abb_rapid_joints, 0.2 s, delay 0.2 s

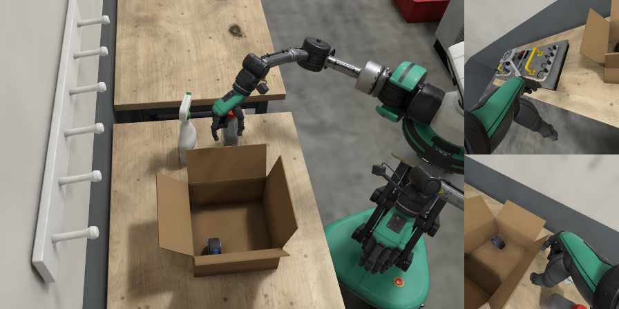R joints 113 86 -84 85 83 -72 40, 515 -537 285, 21 29 -94, 82 -57 1, 38, tips 15 11 124, 15 83 125, 6 44 75, -10 40 66, -22 39 60. L joints 99 12 -64 76 54 -97 54, 581 -11 297, 0 0 -100, -100 0 0, 96, tips 15 12 123, 21 -106 124, 4 -106 125, -13 -107 122, -28 -104 102. Torso joints 290. Camera 1262 8 1376, -50 -35 -79, -61 79 4
T_ROB_R: MoveAbsJ [112.6,85.7,-84.2,84.7,83.2,-72.1,40.0], vmax, fine, tool0;
T_ROB_R: g_MoveTo 37.6;
T_ROB_R: Set_thumb [15.0,10.8,124.3];
T_ROB_R: Set_index [15.0,83.2,125.4];
T_ROB_R: Set_middle [6.3,43.5,74.6];
T_ROB_R: Set_ring [-10.1,40.3,66.4];
T_ROB_R: Set_little [-21.7,38.8,59.9];
T_ROB_L: MoveAbsJ [98.6,11.8,-63.9,75.7,54.0,-97.5,53.9], vmax, fine, tool0;
T_ROB_L: g_MoveTo 96.0;
T_ROB_L: Set_thumb [15.1,12.0,123.1];
T_ROB_L: Set_index [21.1,-105.7,124.2];
T_ROB_L: Set_middle [4.0,-106.2,125.3];
T_ROB_L: Set_ring [-12.5,-106.9,121.5];
T_ROB_L: Set_little [-28.1,-104.4,102.2];
Set_torso [289.6];

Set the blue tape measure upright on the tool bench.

T_ROB_R: MoveAbsJ [112.8,74.6,-94.3,78.6,83.1,-61.1,48.9], vmax, fine, tool0;
T_ROB_R: g_MoveTo 39.1;
T_ROB_R: Set_thumb [14.9,10.3,124.2];
T_ROB_R: Set_index [14.9,83.4,125.1];
T_ROB_R: Set_middle [6.3,43.8,75.0];
T_ROB_R: Set_ring [-10.1,40.3,66.9];
T_ROB_R: Set_little [-21.4,38.7,60.2];
T_ROB_L: MoveAbsJ [98.5,11.8,-64.0,75.7,54.0,-97.4,53.9], vmax, fine, tool0;
